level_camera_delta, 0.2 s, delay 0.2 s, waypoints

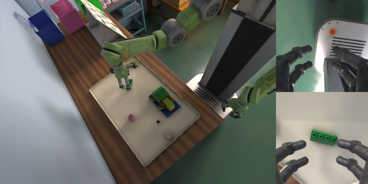R -191 698 420, 0 100 0, 13 0 -99, 55, tips 19 -36 135, 18 35 135, -18 36 135, -18 -35 135. L 436 957 282, 0 100 0, -71 0 70, 40, tips 18 28 146, 18 -28 146, -18 -28 146, -18 28 146. Base. Camera 1516, -15 89 43, 99 17 0

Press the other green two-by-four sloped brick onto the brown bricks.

R499501500500528500499t500501501i500500500m500500500r500500500 L500500500500501500501t500500500i500499500m500499500r500501500 B500500500
